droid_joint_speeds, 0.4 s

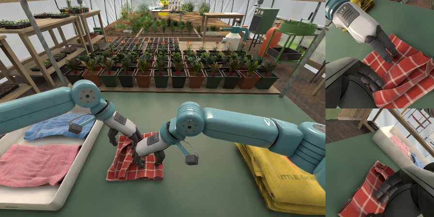R joints 84 24 -82 105 81 -57 -12, 440 43 17, 0 3 -100, 0 100 3, 31, tips 15 24 124, 21 70 125, 4 70 125. L joints 92 43 -83 99 97 -68 -37, 506 139 31, 0 17 -98, 0 98 17, 48, tips 15 -15 124, 21 -78 125, 4 -78 125. Torso joints 189. Base. Head 0 40. Camera 206 0 451, 77 0 -64, 0 -100 0

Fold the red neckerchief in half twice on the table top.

[0.00, 0.00, 0.00, 0.00, 0.00, 0.00, 0.00, 0.68, 0.002, 0.001, 0.000, 0.000, 0.000, 0.000, 0.000, 0.000, 0.000, 0.00, 0.05, 0.02, 0.01, 0.03, -0.03, -0.04, 0.50, 0.000, 0.000, 0.000, 0.000, 0.000, 0.000, 0.000, 0.000, 0.000, 0.000, 0.000, 0.000, 0.000, 0.00, 0.00]
